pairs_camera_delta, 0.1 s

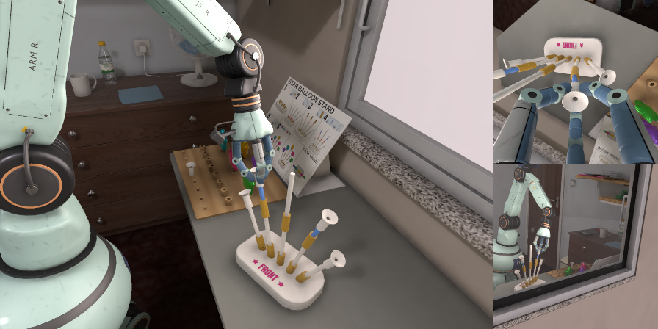R 27 25 699, 17 94 31, -19 -28 94, 12, tips 0 -15 147, 12 7 147, -11 6 146. Base. Camera 652, 3 -83 -56

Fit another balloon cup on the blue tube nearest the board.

position x=+1 y=+5 z=+2 rotation rx=+0.0 ry=+0.0 rz=-0.1 grip=-12 thumb thumb_x=+0 thumb_y=+3 thumb_z=-2 index index_x=-4 index_y=-4 index_z=-2 middle middle_x=+2 middle_y=-2 middle_z=-1 | base forward=+0 left=+0 turn_left=+0.0
